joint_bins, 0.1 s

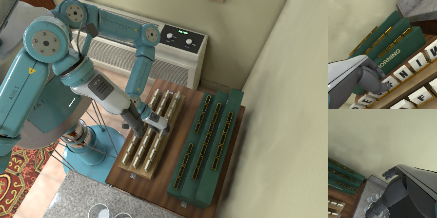R joints 116 -3 -60 70 65 -113 64, 466 38 636, 0 0 -100, 100 0 0, 96, tips 15 -12 123, 21 106 124, 4 106 125. L joints 43 45 -82 114 3 -82 97, 429 217 114, 11 4 -99, -94 -33 -12, 8, tips 15 -30 125, 16 -63 125, 6 -44 75. Torso joints 422. Base. Camera 699 -92 1148, -28 35 -89, 80 60 -2

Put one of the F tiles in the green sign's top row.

128 128 128 128 128 128 128 255 128 128 128 128 128 128 128 128 128 127 127 128 127 127 128 128 23 128 128 128 128 128 128 128 128 128 128 128 128 128
